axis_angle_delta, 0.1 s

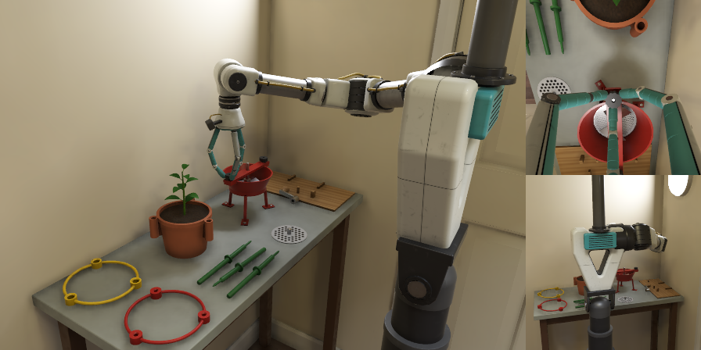R 622 -242 977, 0 0 -100, 84 -55 0, 21, tips 0 -16 198, 15 8 198, -15 8 199. Base. Camera -114 751 1488, 49 -78 -38, -84 -54 2

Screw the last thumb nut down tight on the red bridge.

position: 0.0 -0.1 0.2; rotation: 0.00 0.00 -1.00 19.3; gripper: 1.8; thumb: 0.0 2.3 -0.8; index: -3.4 -1.4 -1.6; middle: 3.3 -1.8 -1.6
